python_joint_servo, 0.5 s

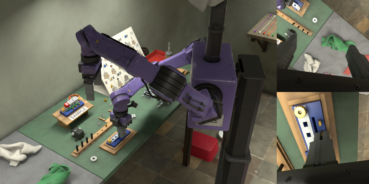R joints 57 8 106 89 15 121 148, 434 54 870, 0 0 -100, -90 44 0, 3. L joints 151 38 48 89 -8 -117 74, 489 235 1239, 0 0 -100, 0 100 0, 94. Torso joints 783. Base. Camera 159 1236 1916, 13 -82 -55, -99 -15 -1
right.servo_j([0.993, 0.145, 1.842, 1.560, 0.262, 2.119, 2.590])
right.gripper.move(0.003)
left.servo_j([2.632, 0.669, 0.837, 1.557, -0.135, -2.034, 1.294])
left.gripper.move(0.094)
torso.move(0.783)
base.move(0.000, 0.000, 0.000)

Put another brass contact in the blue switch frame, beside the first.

right.servo_j([0.979, 0.145, 1.839, 1.554, 0.256, 2.103, 2.595])
right.gripper.move(0.000)
